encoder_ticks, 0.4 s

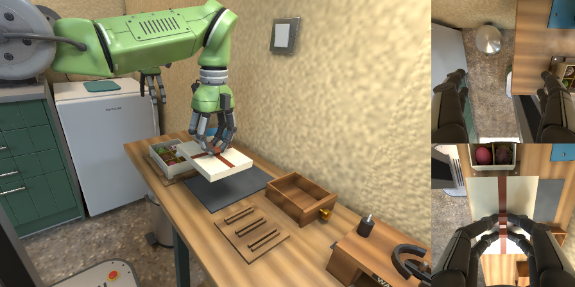R joints -1 -35 73 63 43 -124 44, 423 -196 149, 0 -1 -100, 100 0 0, 11, tips 18 -13 146, 18 13 146, -18 13 146, -18 -14 146. L joints 12 -29 76 53 138 123 -145, 445 277 157, 0 0 -100, 0 -100 0, 126, tips 18 74 147, 18 -74 147, -18 -74 147, -18 74 147. Torso joints 845. Base. Camera 161 -583 388, 51 73 -45, 83 -56 3
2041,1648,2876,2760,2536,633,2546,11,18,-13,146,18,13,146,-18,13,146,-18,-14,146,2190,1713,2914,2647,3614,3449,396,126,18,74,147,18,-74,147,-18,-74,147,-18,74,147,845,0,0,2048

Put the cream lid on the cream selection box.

1849,1651,2898,2728,2537,642,2734,0,18,-3,142,18,0,140,-18,-2,141,-18,0,140,2191,1711,2920,2647,3610,3455,392,126,18,74,147,18,-74,147,-18,-74,147,-18,74,147,842,0,0,2048
